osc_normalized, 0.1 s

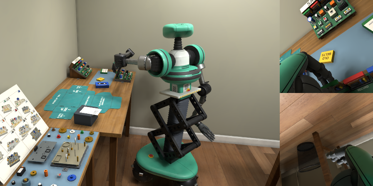R -200 -287 452, -95 32 -1, -20 -63 -75, 96, tips 15 -12 123, 21 106 124, 4 106 125, -13 107 122, -28 104 102. L 613 146 885, 2 6 -100, -61 -79 -6, 4, tips 15 -36 124, 24 -53 126, 7 -56 125, -10 -43 55, -22 -42 51. Base. Camera -944 1301 1546, 66 -63 -41, -66 -75 7

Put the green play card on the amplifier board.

[0.000, 0.000, 0.000, 0.000, 0.000, 0.000, -1.00, 0.000, 0.000, 0.000, 0.000, 0.000, 0.000, 0.000, 0.000, 0.000, 0.000, 0.000, 0.000, 0.000, 0.000, 0.000, -0.005, -0.009, -0.010, -0.027, 0.012, -0.012, 0.99, 0.000, 0.000, 0.000, 0.000, 0.000, 0.000, 0.000, 0.000, 0.000, 0.000, 0.000, 0.000, 0.000, 0.000, 0.000, 0.000, 0.000, 0.000]
